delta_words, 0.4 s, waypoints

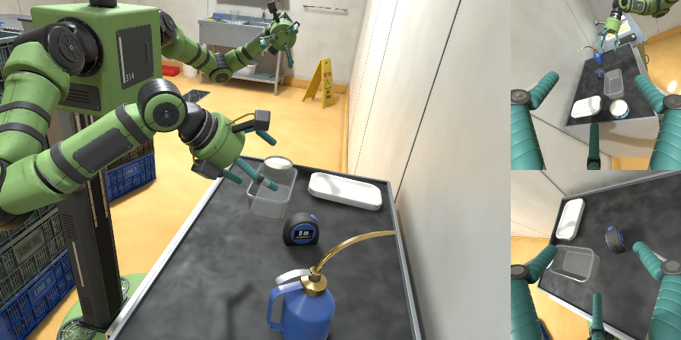R 39 313 572, 71 61 34, 38 7 -92, 102. L 94 169 1049, -4 18 -98, -100 -1 4, 102. Camera 1448, 4 48 88, 100 -8 0

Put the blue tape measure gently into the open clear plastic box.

R right 81 down 105 away 19 tipnear 9 cw 13 tipleft 20 L right 0 tipaway 0
